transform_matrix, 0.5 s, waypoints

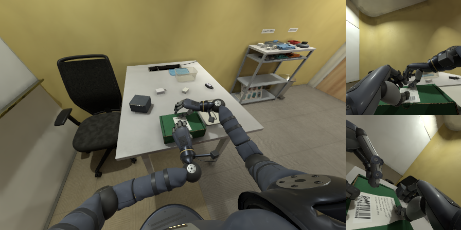R 582 -207 826, 32 54 -78, 40 67 62, 15, tips 16 32 124, 21 62 126, 4 63 125, -12 63 122, -28 65 109. L 464 -203 841, 77 -41 -49, -61 -27 -74, 16, tips 15 -31 124, 21 -62 125, 4 -63 125, -12 -63 122, -27 -65 109. Camera 125 -24 1304, 67 -22 -71, -31 -95 0
right matrix: -0.862 0.396 0.316 0.582 0.507 0.673 0.539 -0.207 0.001 0.625 -0.781 0.826; gripper: 0.015; thumb: 0.016 0.032 0.124; index: 0.021 0.062 0.126; middle: 0.004 0.063 0.125; ring: -0.012 0.063 0.122; little: -0.028 0.065 0.109
left matrix: -0.172 -0.615 0.770 0.464 -0.873 -0.267 -0.408 -0.203 0.456 -0.742 -0.491 0.841; gripper: 0.016; thumb: 0.015 -0.031 0.124; index: 0.021 -0.062 0.125; middle: 0.004 -0.063 0.125; ring: -0.012 -0.063 0.122; little: -0.027 -0.065 0.109

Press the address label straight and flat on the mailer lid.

right matrix: -0.862 0.399 0.313 0.584 0.507 0.677 0.534 -0.208 0.001 0.619 -0.785 0.817; gripper: 0.035; thumb: 0.008 0.012 0.126
left matrix: -0.200 -0.628 0.752 0.469 -0.884 -0.217 -0.415 -0.204 0.424 -0.748 -0.511 0.840; thumb: 0.016 -0.031 0.124; index: 0.021 -0.061 0.125; ring: -0.012 -0.062 0.122
